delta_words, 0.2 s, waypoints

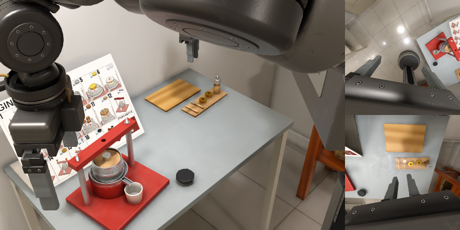R 55 684 1225, 0 100 -1, 51 0 86, 24. L -166 390 391, 0 100 0, 1 0 100, 110. Base. Camera 909, -2 61 79, 100 2 0

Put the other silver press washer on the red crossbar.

R right 5 down 55 away 10 tipaway 1 cw 5 L left 1 down 1 near 1 B500500500
